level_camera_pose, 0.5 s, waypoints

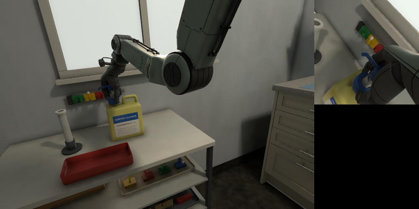R -232 201 729, 1 100 1, -71 0 70, 46, tips 20 23 149, 30 88 150, 8 88 150, -14 49 70. Camera 414, -3 33 94, 100 8 0
R442550432501600501429500570046t500500500i500500500m500500500r500500500

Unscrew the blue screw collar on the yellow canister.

R442550433500600500405500533031t499515497i499493499m500493498r500503497
